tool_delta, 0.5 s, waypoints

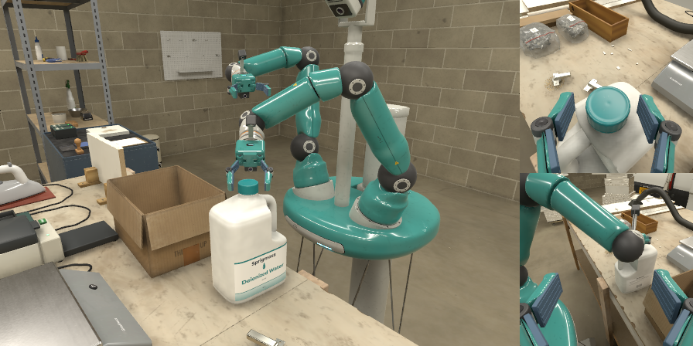R -23 134 1124, 29 20 -93, -96 3 -29, 96. L -26 293 755, -2 42 -91, -100 0 2, 70. Camera 559, 0 33 94, 100 0 0

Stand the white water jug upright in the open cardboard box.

R500500500 L500500501500500500440
